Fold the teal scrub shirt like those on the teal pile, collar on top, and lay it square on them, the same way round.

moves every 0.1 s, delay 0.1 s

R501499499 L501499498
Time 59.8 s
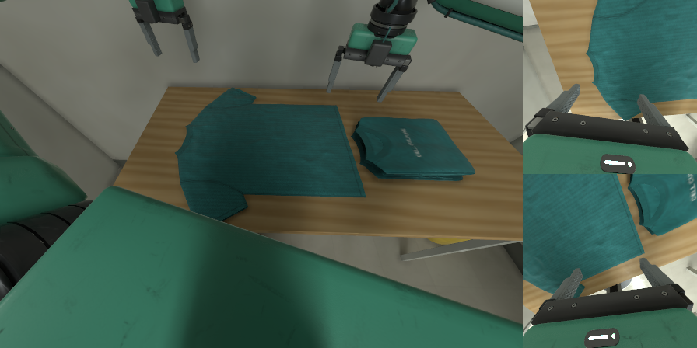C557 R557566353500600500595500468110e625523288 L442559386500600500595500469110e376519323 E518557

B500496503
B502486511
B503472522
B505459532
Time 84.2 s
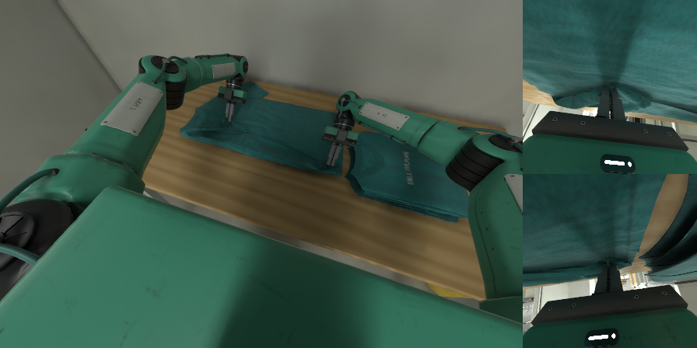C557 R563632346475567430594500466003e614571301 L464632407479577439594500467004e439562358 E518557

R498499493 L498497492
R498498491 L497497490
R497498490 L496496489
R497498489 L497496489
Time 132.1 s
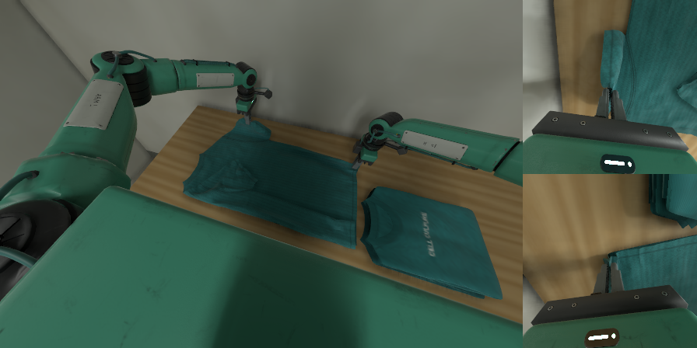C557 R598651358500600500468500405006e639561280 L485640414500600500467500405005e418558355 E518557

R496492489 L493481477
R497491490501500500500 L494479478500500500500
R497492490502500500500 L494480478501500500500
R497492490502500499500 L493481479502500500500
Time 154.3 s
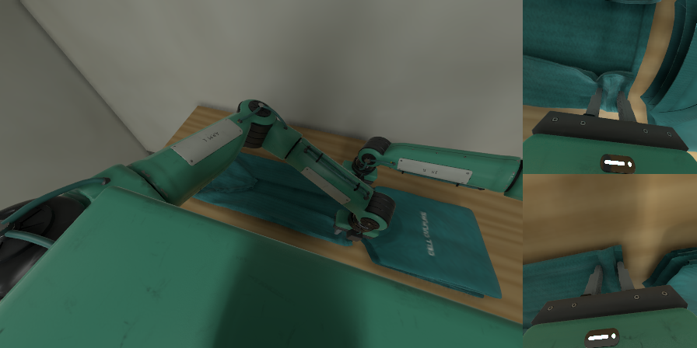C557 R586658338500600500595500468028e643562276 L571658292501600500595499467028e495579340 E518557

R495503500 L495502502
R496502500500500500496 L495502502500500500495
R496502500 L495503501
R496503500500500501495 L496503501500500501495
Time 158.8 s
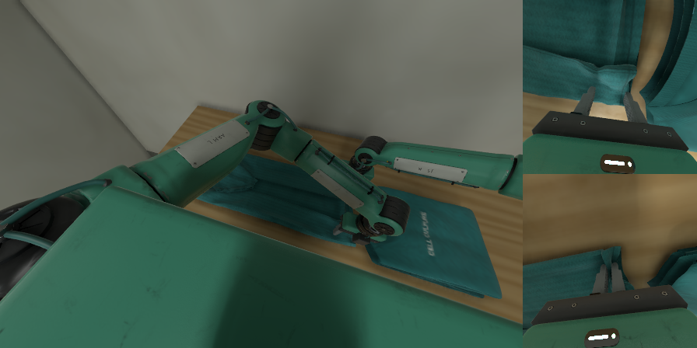C557 R583658339501600500595499468008e641562278 L571656290492600503594509468054e500577337 E518557

L502502495499500499500
L502502495
L501502495500500499500
L501502495
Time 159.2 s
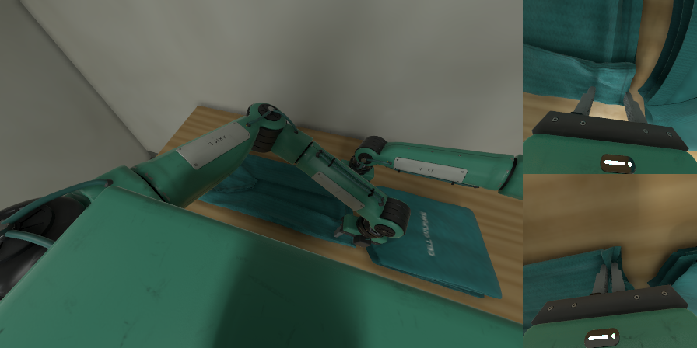C557 R583658339501600500595499468008e641562278 L572657288493600502594508468054e501578336 E518557

L500501497499500499500
hold
hold
hold
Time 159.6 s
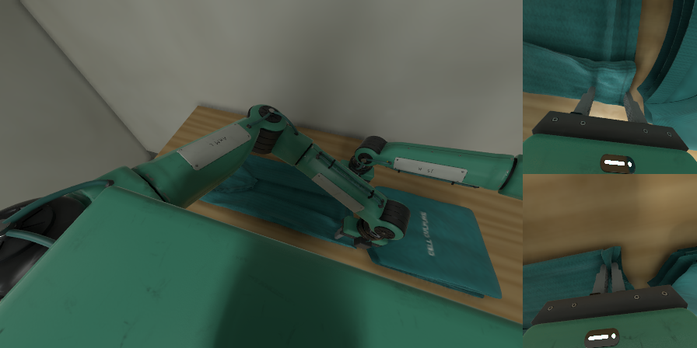C557 R583658339501600500595499468008e641562278 L573657287494600501594507468054e501579336 E518557

hold
L499501500
L499502500
L499502500
L499502499
hold
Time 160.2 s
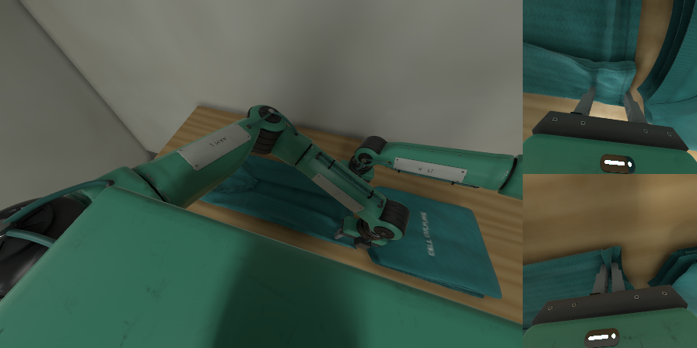C557 R584658339501600500595499468008e641562278 L573658287494600501594506468054e501580336 E518557

L499503500
hold
L499502500
hold
L498502500501500501496
L497502500
L496502500500500500494
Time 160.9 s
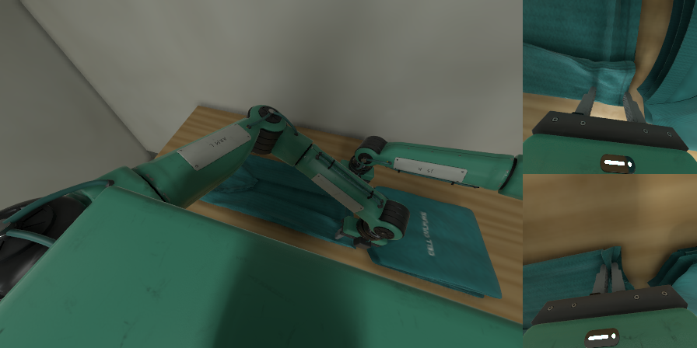C557 R584658339501600500595499468008e641562278 L573658287494600502594506468050e501580336 E518557

L495502501
L495502501500500501496
L495502501
L496502501500500501495
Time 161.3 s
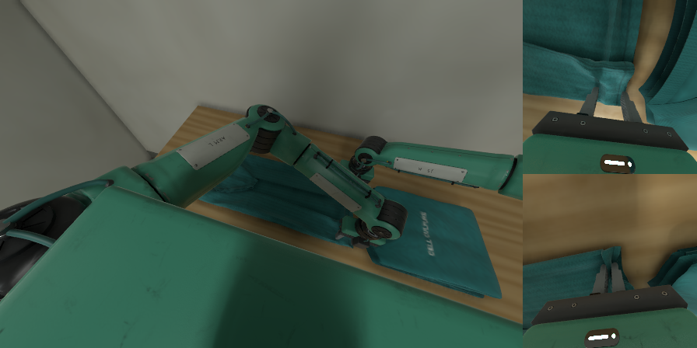C557 R583658339501600500595499468008e641562278 L572658287495600501594506468042e501580336 E518557

L495503501
L495502501500499501495
L495502501
L495502501501500501495
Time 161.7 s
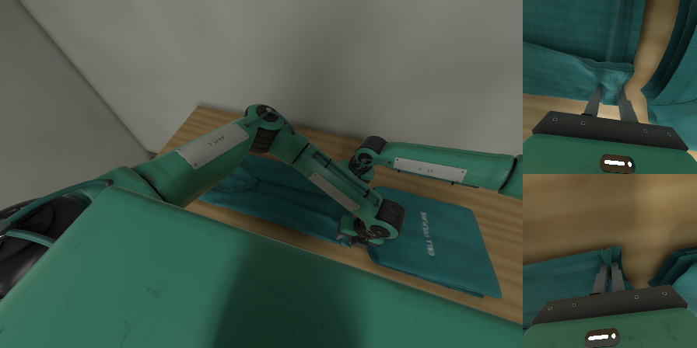C557 R583658339501600500595499468008e641562278 L571658288494600501595506468032e500580337 E518557

L495503501
L495502501500500500496
L495502500
L495502500500500501495
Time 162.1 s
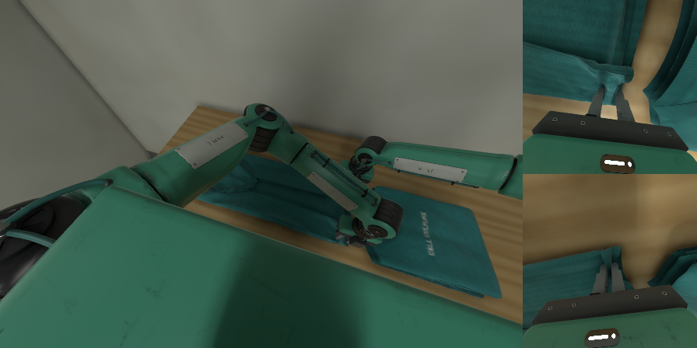C557 R583658339501600500595499468008e641562278 L570658288495600501595506468024e499580338 E518557

L495502500
L495503501500500501495
L495502501
L495502501500500500492
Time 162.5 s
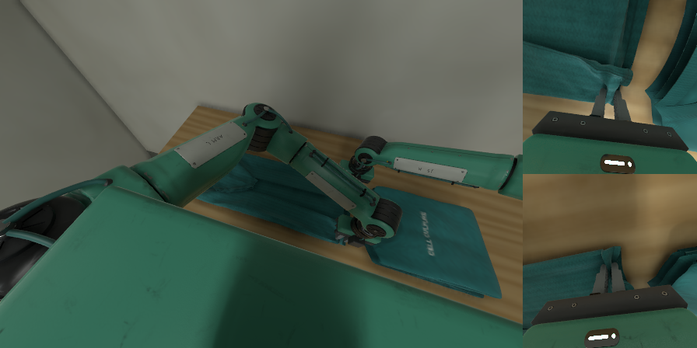C557 R583658339501600500595499468008e641562278 L569658288494600501595506468016e498580338 E518557

L495502501500500500492
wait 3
L497503500
hold
hold
R495496499 L495496501
